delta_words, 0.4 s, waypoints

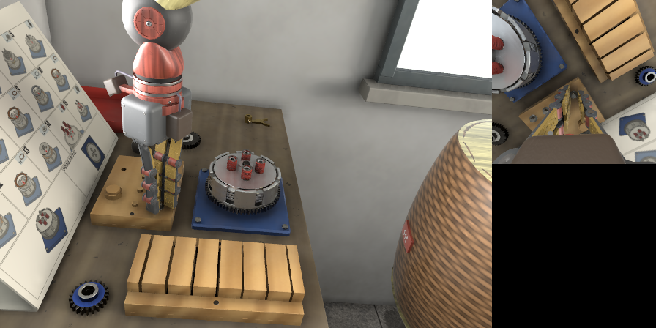R -94 391 478, 0 100 0, -49 -1 -87, 16. Base. Camera 1256, 6 55 84, 99 -12 0

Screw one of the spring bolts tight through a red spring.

R down 4 tipaway 0 close 16 B500500500
